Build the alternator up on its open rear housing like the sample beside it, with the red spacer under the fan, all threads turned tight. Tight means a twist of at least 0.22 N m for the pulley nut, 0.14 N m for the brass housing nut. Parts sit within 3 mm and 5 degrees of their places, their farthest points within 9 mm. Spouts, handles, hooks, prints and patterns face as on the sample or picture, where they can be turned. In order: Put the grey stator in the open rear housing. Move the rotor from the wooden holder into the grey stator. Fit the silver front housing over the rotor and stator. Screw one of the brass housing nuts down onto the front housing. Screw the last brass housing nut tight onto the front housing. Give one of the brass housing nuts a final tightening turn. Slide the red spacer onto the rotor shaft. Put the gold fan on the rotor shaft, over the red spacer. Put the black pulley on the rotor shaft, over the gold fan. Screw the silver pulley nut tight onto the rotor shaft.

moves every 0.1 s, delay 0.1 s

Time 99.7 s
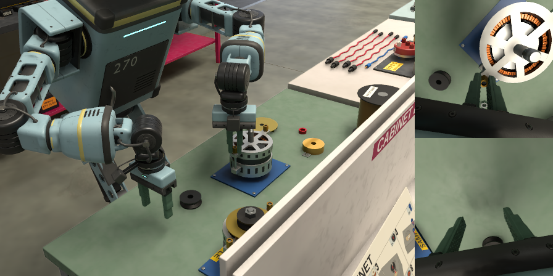C531 R461683474501600500424500565068e383622476 L511668514501600499595499468012e526608590

L500499500499554501500
L500499500499554501500
L500499500499553501500
L500499500499553501500
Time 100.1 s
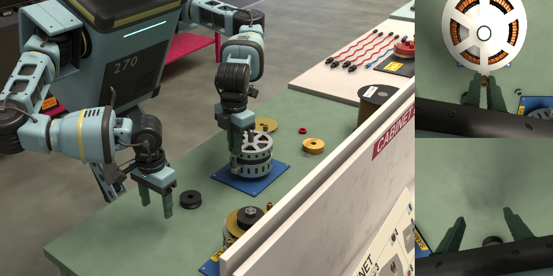C531 R461683474501600500424500565068e383622476 L511668514501600499543499410012e526608590

L500499500499554501500
L500499500500554501500
L500499500500554501500
L500499500500554501500
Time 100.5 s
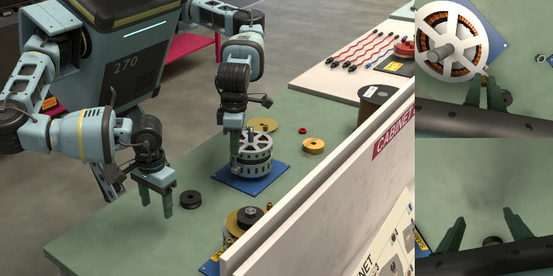C531 R461683474501600500424500565068e383622476 L511668514501600499464499407012e526608590

L500499500500553500500
L500499500500553501500
L500499500499553501500
L500499500499554500500
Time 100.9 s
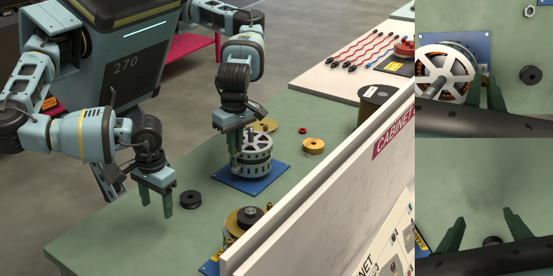C531 R461683474501600500424500565068e383622476 L511668514500600499408500461012e526608590

L500499500500542500500
L500499500500520500500
hold
hold
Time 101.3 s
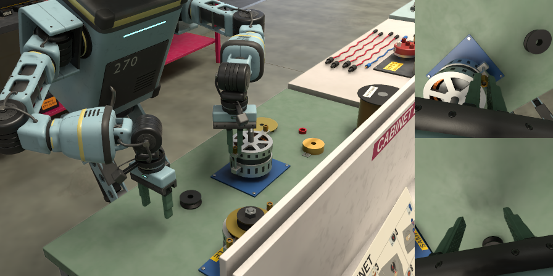C531 R461683474501600500424500565068e383622476 L511668514500600499400500508012e526608590

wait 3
L500498500
hold
hold
L500498501500500500514
hold
hold
